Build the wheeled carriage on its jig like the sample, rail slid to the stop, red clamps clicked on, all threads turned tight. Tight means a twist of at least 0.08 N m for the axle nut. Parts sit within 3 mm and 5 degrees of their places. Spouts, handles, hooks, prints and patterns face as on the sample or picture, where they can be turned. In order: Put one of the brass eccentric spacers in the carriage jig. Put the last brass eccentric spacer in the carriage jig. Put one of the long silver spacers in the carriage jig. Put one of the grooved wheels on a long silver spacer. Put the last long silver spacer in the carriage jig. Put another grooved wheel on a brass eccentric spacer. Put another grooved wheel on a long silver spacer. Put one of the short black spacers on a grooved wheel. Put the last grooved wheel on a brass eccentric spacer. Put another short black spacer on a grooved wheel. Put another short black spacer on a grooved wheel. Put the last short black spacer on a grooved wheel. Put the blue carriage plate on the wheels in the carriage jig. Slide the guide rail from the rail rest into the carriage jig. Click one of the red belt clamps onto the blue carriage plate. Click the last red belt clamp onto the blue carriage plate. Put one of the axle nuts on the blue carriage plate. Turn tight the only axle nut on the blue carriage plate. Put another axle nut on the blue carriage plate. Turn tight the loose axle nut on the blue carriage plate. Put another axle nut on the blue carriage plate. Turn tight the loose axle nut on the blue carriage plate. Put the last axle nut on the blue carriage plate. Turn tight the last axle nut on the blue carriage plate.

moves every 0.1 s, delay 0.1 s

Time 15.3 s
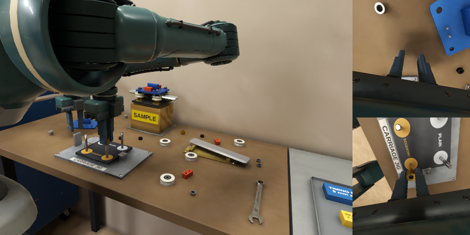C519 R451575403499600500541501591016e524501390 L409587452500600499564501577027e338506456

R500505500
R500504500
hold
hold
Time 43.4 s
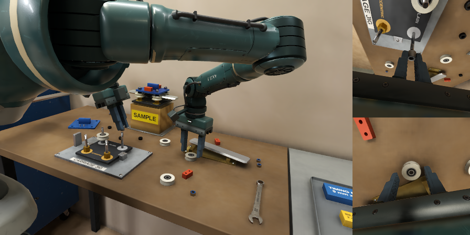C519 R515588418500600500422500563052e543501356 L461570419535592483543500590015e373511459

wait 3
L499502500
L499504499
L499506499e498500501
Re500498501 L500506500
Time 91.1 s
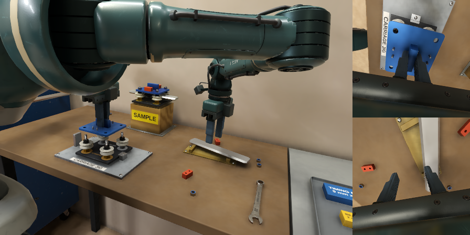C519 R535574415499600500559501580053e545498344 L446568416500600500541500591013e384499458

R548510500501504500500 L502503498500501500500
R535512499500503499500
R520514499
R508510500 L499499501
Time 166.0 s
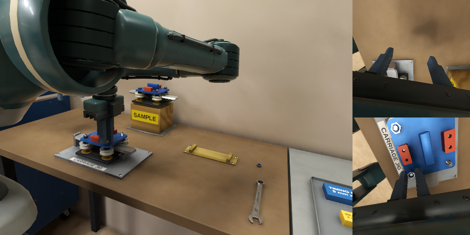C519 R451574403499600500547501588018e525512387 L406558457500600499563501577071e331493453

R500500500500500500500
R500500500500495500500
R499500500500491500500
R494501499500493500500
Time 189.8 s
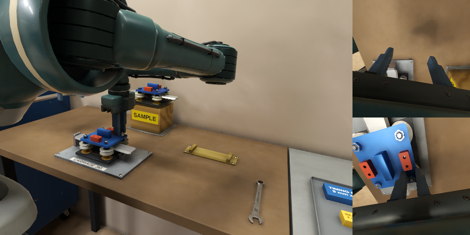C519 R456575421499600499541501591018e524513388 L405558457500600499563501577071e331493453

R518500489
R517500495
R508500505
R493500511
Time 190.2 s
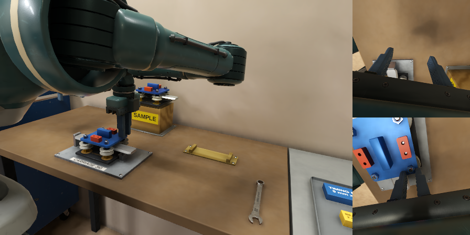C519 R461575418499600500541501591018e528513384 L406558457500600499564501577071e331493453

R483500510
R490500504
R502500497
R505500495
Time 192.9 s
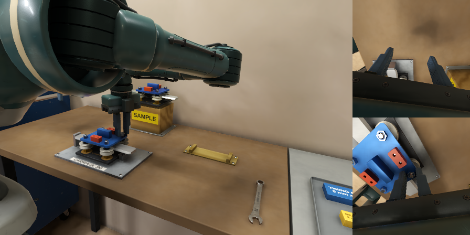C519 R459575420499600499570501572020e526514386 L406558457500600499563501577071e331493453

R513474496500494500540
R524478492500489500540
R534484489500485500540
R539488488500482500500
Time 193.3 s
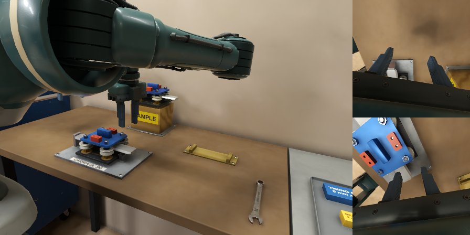C519 R466565417499600500562501579044e531509381 L406558457500600499563501577071e331493453

R541490487500481500500
R542491487500481500500
R542491487500481500500
R541491488500481499500
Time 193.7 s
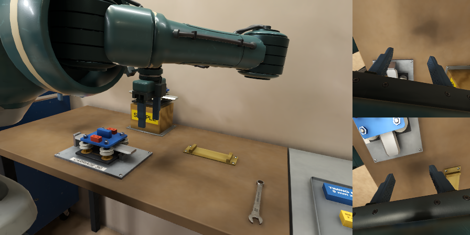C519 R483561411499600500538501593070e540505364 L406558457500600499563501577071e330493453

R534492490500484499500
R525494492500489500500
R513497496500494500500
hold
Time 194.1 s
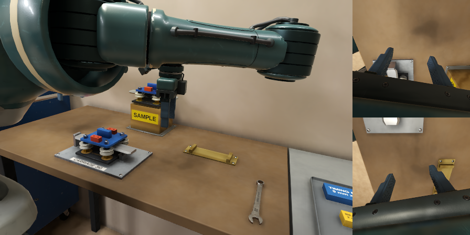C519 R496558407499600500518500598070e545503349 L406558457500600499563501577071e330493453

hold
hold
hold
hold
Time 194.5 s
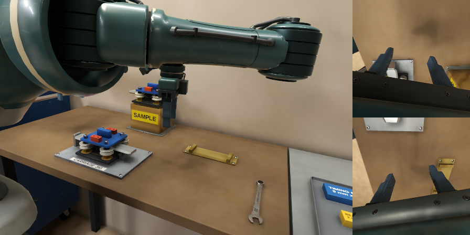C519 R496558406500600500517500598070e545503348 L406558457500600499563501577071e331493453

hold
hold
hold
hold
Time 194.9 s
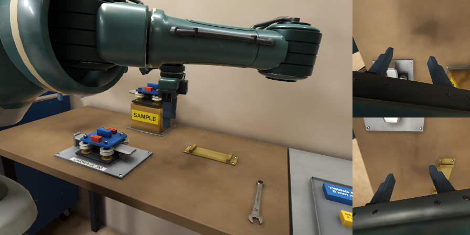C519 R496558407500600500517500598070e545503348 L406558457500600499563501577071e331493453

hold
hold
hold
hold
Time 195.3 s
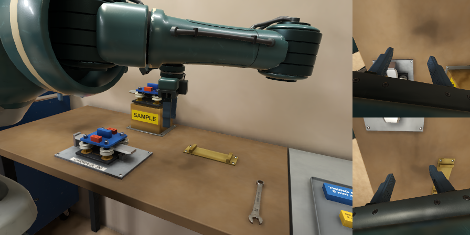C519 R496558407500600500517500598070e545503348 L406558457500600499563501577071e331493453

done
